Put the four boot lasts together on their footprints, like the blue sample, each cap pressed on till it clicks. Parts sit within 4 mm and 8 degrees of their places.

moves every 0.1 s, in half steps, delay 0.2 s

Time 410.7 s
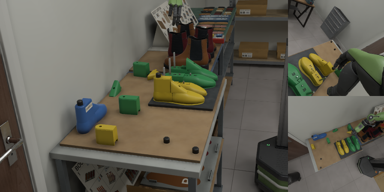C524 R528597685483599500498500400058t515510624i523583625m506583626r490540566e590516740

R500500508 B500500442
R500500508 B500500440
R501498504 B500500448
B500500463
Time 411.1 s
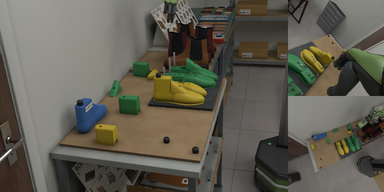C524 R522597712483599502485500401058t515510624i523583625m506583626r490540566e592516760

R503498493 B500500483
R502500491 B506500494
R500500492 B516500493
B530500484
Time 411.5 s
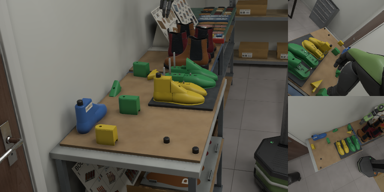C524 R521597731483599503476499403058t515510624i523583625m506583626r490540566e593516768

B542499476
R495504495 B552499471
B558498467
B563498464
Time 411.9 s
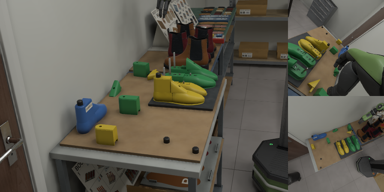C524 R513597729483598505471499404058t515510624i523583625m506583626r490540566e586516762

R500500502 B566498463
B565498465
B562498465
B555498469
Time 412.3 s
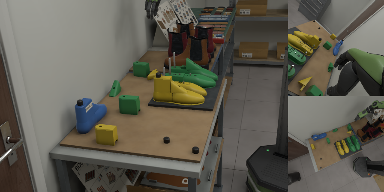C524 R498597729484599506461500408058t515510624i523583625m506583626r490540566e574516754

B547499474
B537499480
R506496501 B525499486
B512500494
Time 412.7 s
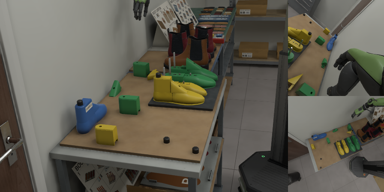C524 R484597729485599508453500412058t515510624i523583625m506583626r490540566e564516749

hold
hold
hold
hold
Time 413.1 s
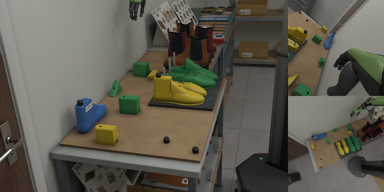C524 R482597730485599508452500412058t515510624i523583625m506583626r490540566e563516748

hold
hold
hold
hold
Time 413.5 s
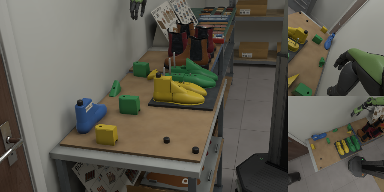C524 R482597730485599508452500412058t515510624i523583625m506583626r490540566e563516748

R505508507
R506518511502502500500
R506516509
hold
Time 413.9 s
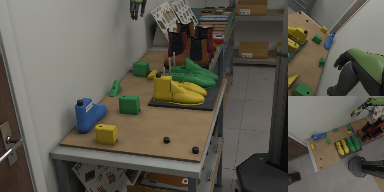C524 R483598731485598508451500413058t515510624i523583625m506583626r490540566e563517749

hold
hold
hold
hold
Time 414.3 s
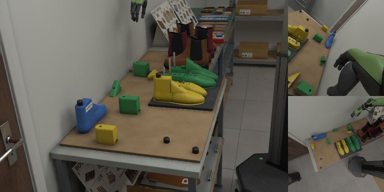C524 R483599731485599509451500413058t515510624i523583625m506583626r490540566e563517749

R498498498
hold
hold
hold
R502502500
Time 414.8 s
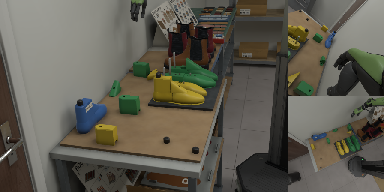C524 R483599731485598509451500413058t515510624i523583625m506583626r490540566e563517749

R502508500e500508502
R500516500e500518502
R500526500e500528502
R498534498e500536500
R500542498e500544500
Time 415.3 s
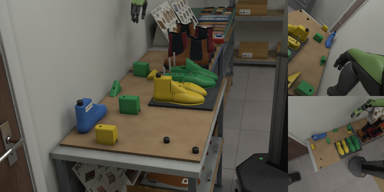C524 R483603731485598509451500413058t515510624i523583625m506583626r490540566e563520749

R500548500e500546502
R500556500e501548504
R500558500e501548504
R498550500e500546502
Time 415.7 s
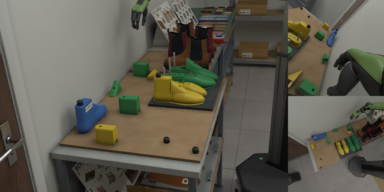C524 R483613731485598509451501413058t515510624i523583625m506583626r490540566e563530749

R498548500e500546502
R498546498e500546502
R498546498e500546502
R498548498e500546502
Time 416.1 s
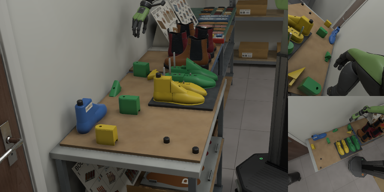C524 R484623731485598509451501413058t515510624i523583625m506583626r490540566e563540749

R498550500e500546502
R498550500e500546502
R498548500e500546502
R498548498e500546502
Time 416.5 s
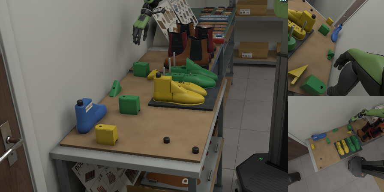C524 R484633731485598510450501413058t515510624i523583625m506583626r490540566e563550749

R498548498e500546502
R498546498e500546502
R498546500e500546502
R498548500e500546502
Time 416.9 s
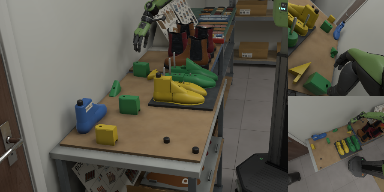C524 R484643731485598510451501413058t515510624i523583625m506583626r490540566e563560749

R498546500e500546502
R498548498e500546502
R498546498e500546502
R498546498e500546502
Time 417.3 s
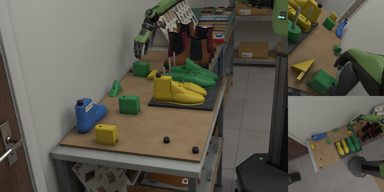C524 R484653731485598509451501413058t515510624i523583625m506583626r490540566e563570749

R498548500e500546502
R498548500e500546502
R498544500e500546502
R498534500e500542500
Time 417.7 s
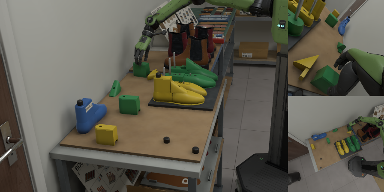C524 R483663731485598509451501413058t515510624i523583625m506583626r490540566e563580749

R498524498e500530500
R500514498e500516500
hold
hold
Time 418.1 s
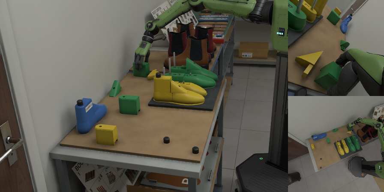C524 R483669731485598509451500413058t515510624i523583625m506583626r490540566e563587749

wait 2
Rt500506500i500495500m500495500
hold
Ri500495500m500495500
Rt500504500i500495500m500495500
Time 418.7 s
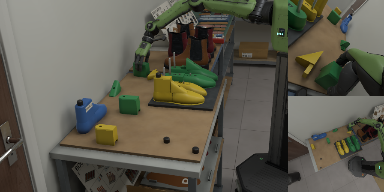C524 R483669731485598509451500413053t515513624i523581625m506581626r490540566e563587749

Rt500504500i500495500m500494500
Rt500504500i500495500m500494500
Rt501500500i500499500m500499499
Rt502519496i499492498m500491497r500500499
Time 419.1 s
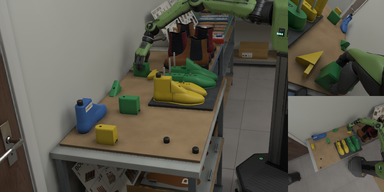C524 R483669731485598509451500413043t515517624i523575626m506575626r490540566e563587749

Rt504537489i499483496m499483494r500500497
Rt505546481i498477493m499478491
Rt504544482r500500497
Rt504545481i497475493m499476491r500500497
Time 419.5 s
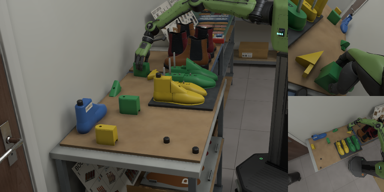C524 R483669731485598509451500413039t515519624i524574625m506574625r490540564e563587749

hold
Rr500500497
hold
Rr500501497
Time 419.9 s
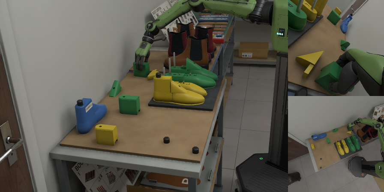C524 R483669731485598509451500413039t515520624i522574625m505574625r490540560e563587749

hold
hold
R500500502r500501499
hold
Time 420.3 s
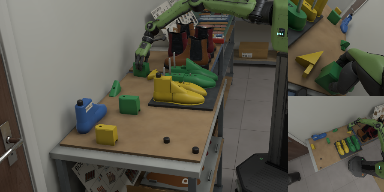C524 R483669731485598509451501413039t515520624i522574625m505574625r490542556e563587749

hold
Rr500501499
hold
R502496500
R502486500e500486502
R500470500e500472502
R500454498e500460500
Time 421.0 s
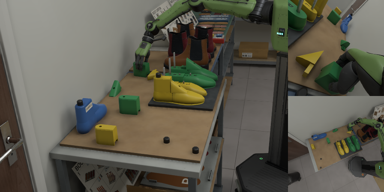C524 R483668732485599509451501413039t515520624i522574625m505574625r490543556e563586749

R502440498e500452500
R502440498500500502500e500452500
R502446500e500452500
R504450499t503545481e500454500
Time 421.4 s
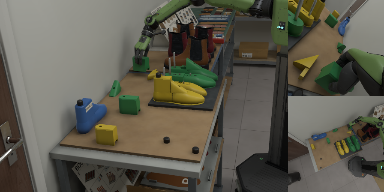C524 R483657731485599508451500413039t515520624i522574625m505574625r490543556e563576749

R504450499e500454500
R504450499e500454500
R504448499e500454498
R504448499e500454498
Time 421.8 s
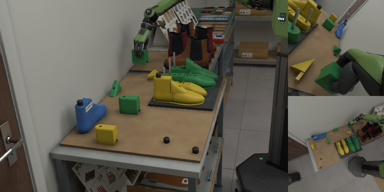C524 R483648731485599508451500413038t514520624i522574625m505574625r490543556e563566749

R504452497e500454500
R504462497e500456500
R504474499e500468502
Re500488502
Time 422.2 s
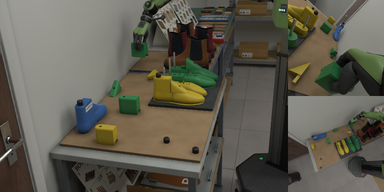C524 R483638731485599508451500413038t514520624i522574625m505574625r490543556e563557749

hold
hold
hold
hold
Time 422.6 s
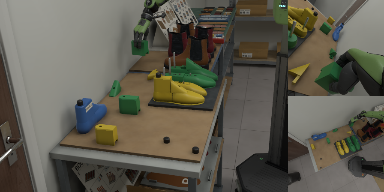C524 R483637732485598509451500413038t514520624i522574625m505574625r490543556e563555749

R499490472500498500500
R497482442498496500500
R498476417498494502500
R500474408498492502500
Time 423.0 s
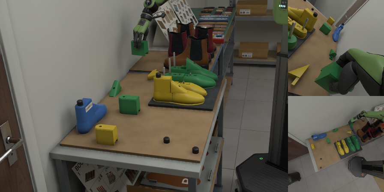C524 R483636726485598508452500412038t514520624i522574625m505574625r490543556e562553747

R506474405500492500500
R512474406500492500500
R516474405498492500500
R520474406498492500500
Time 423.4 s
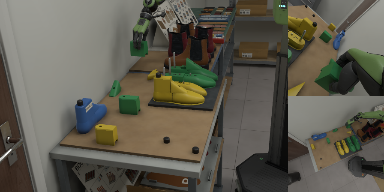C524 R484631707484598507457499410038t514520624i522574625m505574625r490543556e560546740

R527474407500492500500
R531474408500492500500
R535476410500492502500
R541478417500492502500
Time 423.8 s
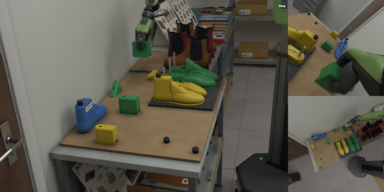C524 R490626685483598506463499407038t514520624i522574625m505574625r490543556e559538732

R534482436500494500500
R525486459500496500500
R513492481
R505496495500498500500
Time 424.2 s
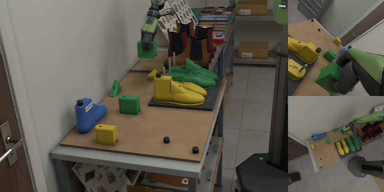C524 R496623673483598506467500406038t514520624i522574625m505574625r490543556e559532725

hold
hold
B499500500
B492500500
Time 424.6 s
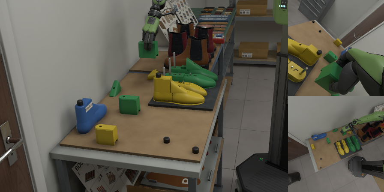C524 R496623673483598506467500406038t514520624i522574625m505574625r490543556e559532725

B480500500
B465500501
B453500501
B443500501
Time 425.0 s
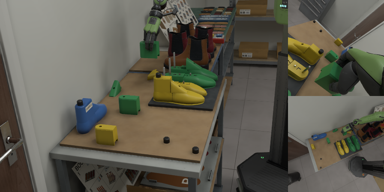C524 R501623677483598506467500406038t513520624i522574625m505574625r490543556e565532730

B438500501
B437500501
B441500500
B448500500
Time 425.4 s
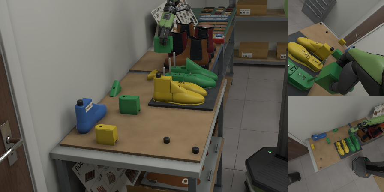C524 R520623695483598506467500406038t513520624i522574625m505574625r490543556e583532747

B458500500
B470500500
B485500500
hold
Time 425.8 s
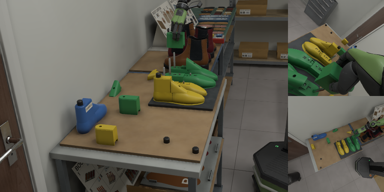C524 R534622708483598506467500406038t513520624i522574625m505574625r490543556e597532759

hold
hold
hold
hold
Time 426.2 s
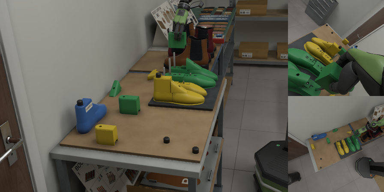C524 R534623707483598506467500406038t513520624i522574625m505574625r490543556e597532760

hold
hold
hold
hold
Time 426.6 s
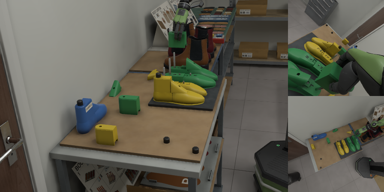C524 R534623708483598506467500406038t513520624i522574625m505574625r490543556e598532760

hold
R506502501
R506508501
hold
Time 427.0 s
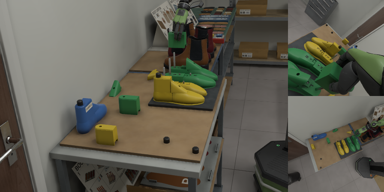C524 R535623708483598506467500406038t513520624i522574625m505574625r490543556e598532760

R502502500
hold
hold
hold
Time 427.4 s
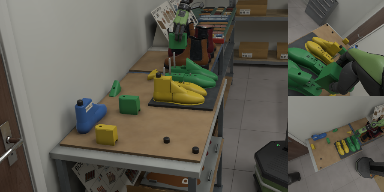C524 R535624708483598506467500406038t513520624i522574625m505574625r490543556e598532761

R500508498e500510500
R500524498e500526500
R500538500e500540500
R498542500e500542500
R500534498e500536498
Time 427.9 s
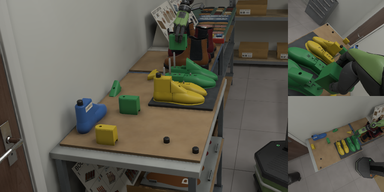C524 R535628708483598506467500406038t513520624i522574625m505574625r490543556e598537761

R500518498e500520498
hold
hold
hold
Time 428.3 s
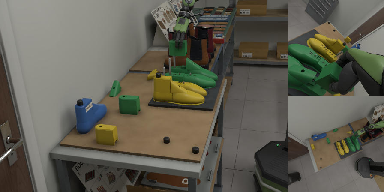C524 R535634708483598506467500406038t513520624i522574625m505574625r490543556e598542760

hold
R502500498500502502500
hold
hold
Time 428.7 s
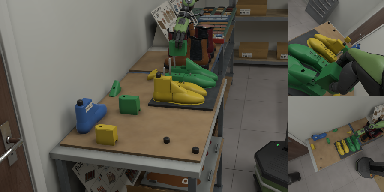C524 R535634708483598506467500406038t513520624i522574625m505574625r490543556e598542760

hold
R500502500
R500514500e500516498
R500532498e500532498
R500548498e499546496
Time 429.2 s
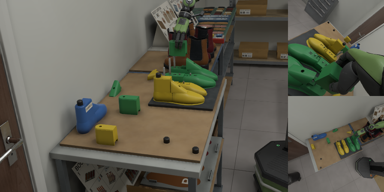C524 R535635708482598506466500406038t513520624i522574625m505574625r490543556e597543760

R500552498e499548496
R500552498e499546496
R500544498e500546498
R500530498e502540502
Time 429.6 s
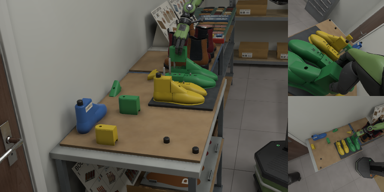C524 R535645708482598507466500406038t513520624i522574625m505574625r490543556e597553760

R500514500e502524502
Re500506500
R502496500
hold
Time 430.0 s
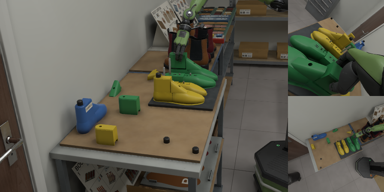C524 R535651708482598506466500406038t513520624i522574625m505574625r490543556e597558760

hold
hold
R500504500e500508500
R500512500e500516500
R500512498e500516500
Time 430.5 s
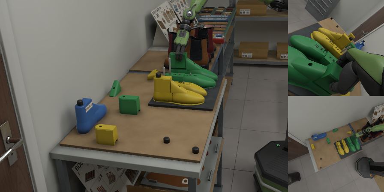C524 R535650708482598506466500406038t513520624i522574625m505574625r490543556e597559760

R500506498e500510498
hold
hold
Rt503531490i499483496m501484495
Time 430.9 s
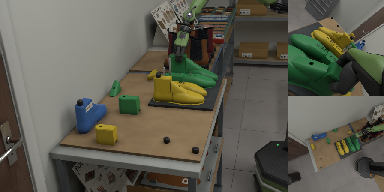C524 R535653708482598506466500406038t513520624i522574625m505574625r490543556e597561760

Rt500508499i500496499m500496499
Rt500499500i500501500m500501500
Rt500498500i500503500m499502500
Rt500498500i500504500m499503500
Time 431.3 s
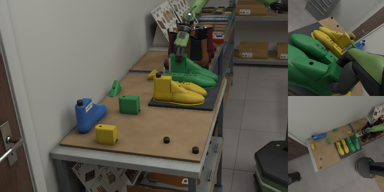C524 R535652708482598506466500406042t513518624i523574625m505575626r490543556e597561760

Rt501495500i500505500m500505500r500500501
Rt501490500i500508500m501509500r500498505
Rt502493500i501505500m501505500r500499505
Rt501497500r500499505
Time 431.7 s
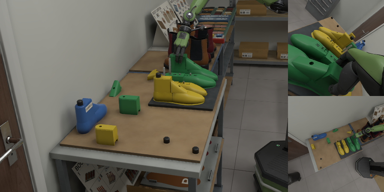C524 R535653708482598506466500406054t514512624i523581625m505581626r490542557e598561760

Rt501501500r500499505
Rm501499500r500499505
hold
hold
